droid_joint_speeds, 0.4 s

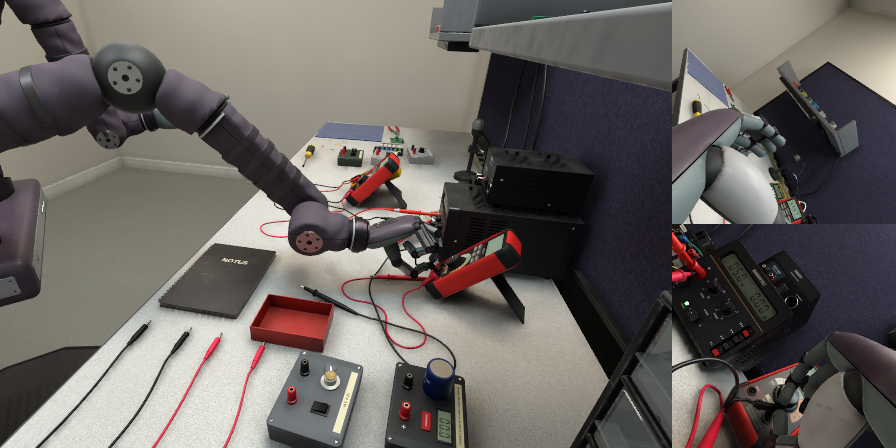R joints 3 64 -30 71 24 -41 -29, 806 -552 818, 51 -56 -65, 73 -13 68, 0, tips 16 30 122, 17 52 123, 7 36 66, -9 36 58, -23 35 53. L joints -52 46 -41 139 5 -87 100, 594 60 1030, 61 -78 12, -78 -62 -6, 114, tips 15 24 137, 21 -109 141, 4 -109 141, -13 -110 136, -28 -111 118. Torso joints 458. Camera 324 -910 1206, 51 72 -47, 83 -56 3

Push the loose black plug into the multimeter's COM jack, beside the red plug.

[0.03, 0.03, 0.01, -0.04, -0.02, -0.01, 0.02, 1.00, 0.003, 0.001, -0.002, 0.000, 0.000, 0.000, 0.000, 0.002, -0.002, 0.000, 0.000, 0.000, 0.000, 0.002, -0.001, 0.00, 0.00, 0.00, 0.00, 0.00, 0.00, 0.00, 0.00, 0.000, 0.000, 0.000, 0.000, 0.000, 0.000, 0.000, 0.000, 0.000, 0.000, 0.000, 0.000, 0.000, 0.000, 0.000, 0.000]
